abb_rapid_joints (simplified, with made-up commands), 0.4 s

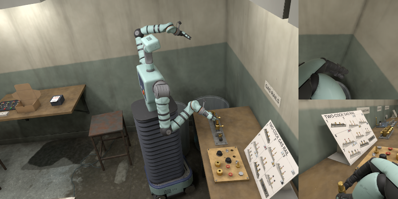R joints -10 14 -13 129 -8 -99 150, 387 -328 123, 78 -1 -63, -3 -100 -2, 1, tips 13 28 104, 14 48 105, 5 37 53. L joints 8 145 25 111 -82 65 -59, 426 238 597, 65 -54 -53, -41 -84 36, 81, tips 13 10 103, 18 -89 104, 3 -89 105. Torso joints 375. Base. Camera -292 -1665 1287, 12 84 -53, 96 -24 -16
T_ROB_R: MoveAbsJ [-9.6,13.7,-12.7,128.7,-7.8,-98.6,149.8], v10, fine, tool0;
T_ROB_R: g_MoveTo 1.5;
T_ROB_R: Set_thumb [13.1,28.1,104.2];
T_ROB_R: Set_index [13.9,47.6,105.0];
T_ROB_R: Set_middle [5.5,36.8,53.3];
T_ROB_L: MoveAbsJ [8.5,144.8,25.3,111.2,-82.1,65.1,-59.0], v10, fine, tool0;
T_ROB_L: g_MoveTo 80.6;
T_ROB_L: Set_thumb [12.7,10.3,103.3];
T_ROB_L: Set_index [17.8,-89.0,104.3];
T_ROB_L: Set_middle [3.4,-89.5,105.3];
Set_torso [375.4];
Set_base [0.0,0.0,0.0];

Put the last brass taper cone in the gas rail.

T_ROB_R: MoveAbsJ [-10.4,14.0,-13.0,126.3,-8.9,-95.9,150.9], v50, fine, tool0;
T_ROB_R: g_MoveTo 0.0;
T_ROB_R: Set_thumb [14.6,38.7,101.1];
T_ROB_R: Set_index [15.2,37.9,100.9];
T_ROB_R: Set_middle [5.4,36.8,53.2];
Set_base [-0.1,-0.1,0.0];
